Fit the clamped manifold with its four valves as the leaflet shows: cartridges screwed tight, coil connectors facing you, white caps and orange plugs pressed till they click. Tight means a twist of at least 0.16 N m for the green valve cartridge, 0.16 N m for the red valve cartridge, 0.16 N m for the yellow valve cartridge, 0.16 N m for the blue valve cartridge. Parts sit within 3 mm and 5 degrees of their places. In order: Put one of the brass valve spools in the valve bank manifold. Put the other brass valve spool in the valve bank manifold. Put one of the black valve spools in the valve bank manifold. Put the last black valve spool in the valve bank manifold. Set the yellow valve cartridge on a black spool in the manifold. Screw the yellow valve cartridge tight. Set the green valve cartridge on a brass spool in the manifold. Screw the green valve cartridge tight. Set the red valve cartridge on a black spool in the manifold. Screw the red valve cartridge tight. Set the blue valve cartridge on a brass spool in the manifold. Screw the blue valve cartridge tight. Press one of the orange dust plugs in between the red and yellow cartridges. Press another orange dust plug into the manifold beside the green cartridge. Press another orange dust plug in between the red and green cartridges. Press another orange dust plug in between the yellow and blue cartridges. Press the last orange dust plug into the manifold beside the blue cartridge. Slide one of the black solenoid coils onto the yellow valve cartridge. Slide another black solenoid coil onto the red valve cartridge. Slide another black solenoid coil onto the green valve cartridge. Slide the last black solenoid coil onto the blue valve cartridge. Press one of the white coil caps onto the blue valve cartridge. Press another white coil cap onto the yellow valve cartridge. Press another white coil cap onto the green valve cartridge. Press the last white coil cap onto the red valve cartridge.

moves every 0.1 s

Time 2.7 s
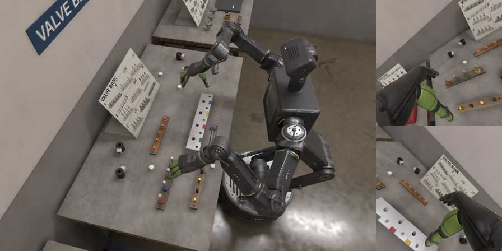C552 R509729489499600499400500507096t515488623i521606624m504606625r487607622l472604602e555702560 L500736378500600501600500493096t515512623i521394624m504394625r487393622l472396602e573735343

R501499501 L501499501
hold
Li501500500r500511501l500502501
Li502500500m501500500r500542494l502524507
Li502500500m502500500r502563467l506554496
Lr503551448l507561468
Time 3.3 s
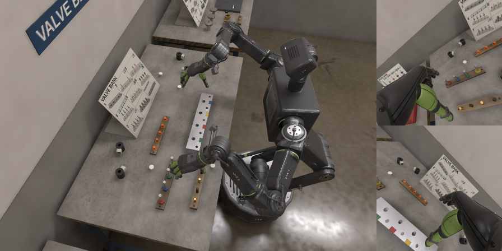C552 R509729489500600499400500507096t515488623i521606624m504606625r487607622l472604602e555702559 L500736378501600501600500493096t515512623i523395624m505394625r488437613l474423609e573735343

Ll505539455
Ll501511465
Ll500499484
Lr500499495l500499494
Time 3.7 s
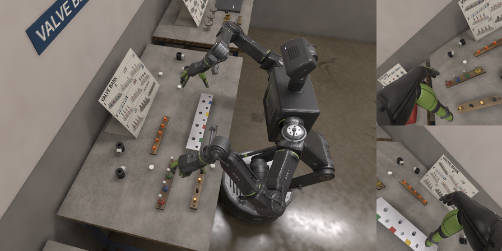C552 R509729489500600499400500507096t515488623i521606624m504606625r487607622l472604602e555702559 L500736378500600501600500493096t515512623i523394624m506394625r490461571l478462563e573735343

hold
Ri501500500r500489501l500498501
Ri502500500m501500500r500458494l502476507
Ri502500500m502500500r502437467l506446496
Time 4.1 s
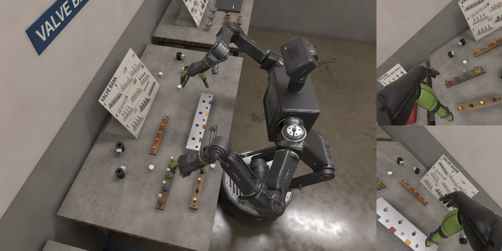C552 R509729489500600499400500507096t515488623i522605624m504606625r487590622l472598605e555702559 L500736378500600501600500493096t515512623i523394624m506394625r490460566l478461560e573735343

Rm502500500r503449447l507439468
Rr502477457l505461455
Rl501489465
Rr500500496l500500486
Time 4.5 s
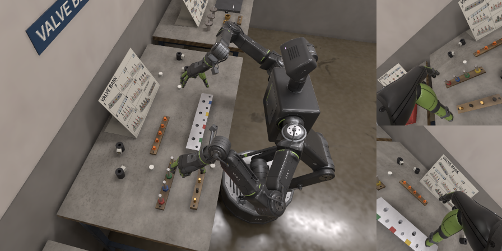C552 R509729489500600499400500507096t515488623i523606624m506606625r490539571l479538566e555702559 L500736378500600501600500493096t515512623i523394624m506394625r490460566l478461560e573735343

Rr500500498l501500497
R501497501r500500498l501500498 L501496501
R501492501r500500498e500493500 L501491501e500493500
R502488501r500500498e500489500 L502488501e501489500
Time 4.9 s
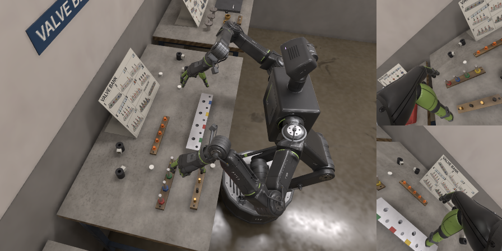C552 R509728489500600499400500507096t515488623i523606624m506606625r490539569l479538562e555701559 L500735378501600501600499493096t515512623i523394624m506394625r490460566l478461560e573734344

R502491501r500500498l500500498e500491500 L502490501e501491499
hold
Rl500501499
Rr500501499
hold
